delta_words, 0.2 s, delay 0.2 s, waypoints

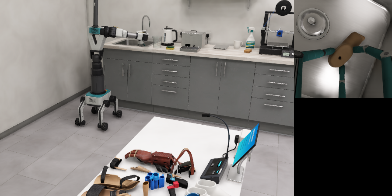R -62 886 4159, 13 94 30, 87 3 -49, 43, tips 0 -28 199, 26 13 198, -24 11 198. Base. Camera 930, 0 35 94, 100 0 0

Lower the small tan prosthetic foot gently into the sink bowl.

R down 5 tipaway 0 close 15t500530491i482476491m516478492 B500500500
